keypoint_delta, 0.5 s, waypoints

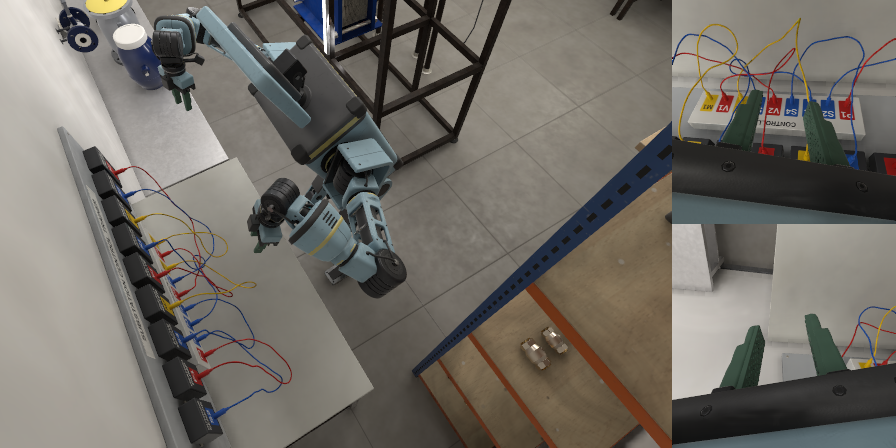R -513 985 982, -10 99 -13, 78 0 -63, 40. L -220 976 471, -42 90 -9, 26 2 -97, 41. Base. Camera 2128, -1 88 47, 100 1 0

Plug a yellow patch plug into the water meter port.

R500500500500500500499500500 L501499497502501500502501500 B500500500
